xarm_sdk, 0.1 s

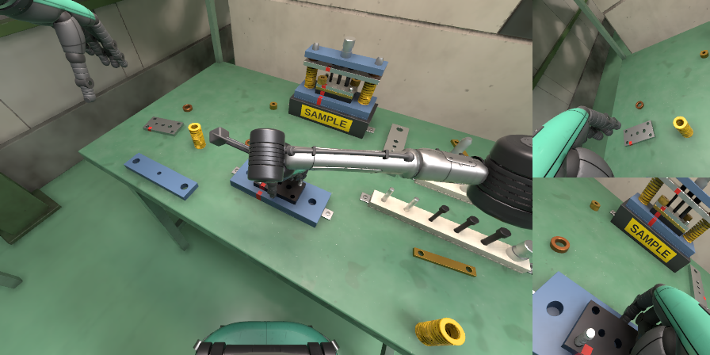R 454 -33 38, 2 3 -100, 87 -49 0, 35, tips 14 11 125, 14 77 125, 6 45 63, -10 43 56, -22 42 51. L 519 282 261, -1 0 -100, -100 0 1, 96, tips 15 12 123, 21 -106 124, 4 -106 125, -13 -107 122, -28 -104 102. Base. Head 0 44. Camera 139 0 458, 62 0 -79, 0 -100 0
right.set_servo_cartesian([454.3, -32.6, 38.4, -180.0, -2.0, 60.3])
right.set_gripper_position(312)
right.move_thumb(14.5, 10.7, 124.5)
right.move_index(14.4, 77.1, 125.0)
right.move_middle(6.1, 44.7, 62.7)
right.move_ring(-10.0, 42.8, 55.7)
right.move_little(-22.0, 41.9, 51.2)
left.set_servo_cartesian([518.6, 282.4, 261.0, 179.5, -0.2, -90.0])
left.set_gripper_position(850)
left.move_thumb(15.1, 12.0, 123.1)
left.move_index(21.1, -105.7, 124.2)
left.move_middle(4.0, -106.2, 125.3)
left.move_ring(-12.6, -106.9, 121.5)
left.move_little(-28.1, -104.4, 102.2)
base.move(0.0, 0.0, 0.0)
head.move(0.1, 44.2)

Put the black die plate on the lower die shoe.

right.set_servo_cartesian([454.1, -32.5, 37.2, -180.0, -1.9, 60.4])
right.set_gripper_position(196)
right.move_thumb(14.5, 9.7, 124.5)
right.move_index(14.4, 78.1, 125.0)
right.move_middle(6.1, 44.8, 62.6)
right.move_ring(-10.1, 42.6, 55.6)
right.move_little(-21.4, 41.5, 51.2)
left.set_servo_cartesian([518.6, 282.6, 261.0, 179.5, -0.2, -90.0])
base.move(0.0, 0.2, 0.0)
